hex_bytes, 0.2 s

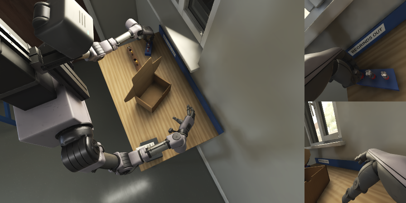R 147 1108 345, -21 60 77, 79 -35 50, 96, tips 15 -12 123, 26 105 124, 5 106 125, -16 106 122, -40 102 103. L -63 1156 949, 2 100 4, -91 3 -41, 11, tips 15 -33 124, 22 -60 125, 5 -59 125, -12 -43 56, -28 -40 51. Base. Camera 2026, -3 93 36, 100 3 0

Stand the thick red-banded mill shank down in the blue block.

800800800800800800000800800800800800800800800800800800800800800800800800800800800800CD97F29278668266AC85880072A83C80B84889B80982282F800800800
